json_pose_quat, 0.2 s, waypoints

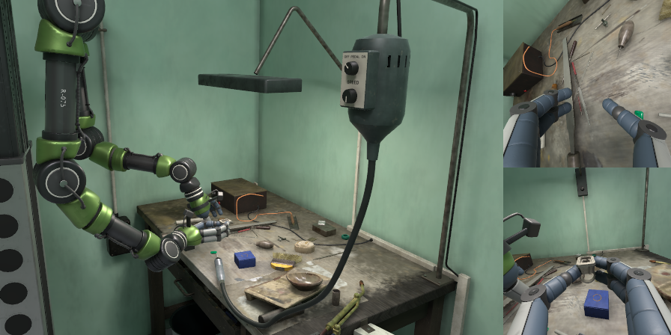R 460 -81 143, 98 17 6, 17 -98 -1, 16, tips 0 -16 144, 12 17 146, -12 17 146. L 491 79 99, 60 37 -71, -21 -79 -58, 44, tips 0 31 145, 12 -30 146, -12 -30 146. Base. Camera 83 -1252 645, 36 90 -25, 93 -37 1
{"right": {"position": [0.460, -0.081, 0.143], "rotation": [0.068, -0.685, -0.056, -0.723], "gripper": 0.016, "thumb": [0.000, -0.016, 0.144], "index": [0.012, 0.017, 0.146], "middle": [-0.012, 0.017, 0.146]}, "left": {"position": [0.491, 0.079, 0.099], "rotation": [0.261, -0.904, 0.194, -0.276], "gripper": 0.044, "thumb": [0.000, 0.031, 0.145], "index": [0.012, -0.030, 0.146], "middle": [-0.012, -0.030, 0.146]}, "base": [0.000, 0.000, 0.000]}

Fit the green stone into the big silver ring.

{"right": {"position": [0.459, -0.080, 0.144], "gripper": 0.001, "thumb": [0.000, 0.013, 0.129], "index": [0.012, -0.010, 0.133], "middle": [-0.012, -0.008, 0.135]}, "left": {"position": [0.477, 0.049, 0.070], "rotation": [0.093, -0.989, -0.005, -0.119]}}
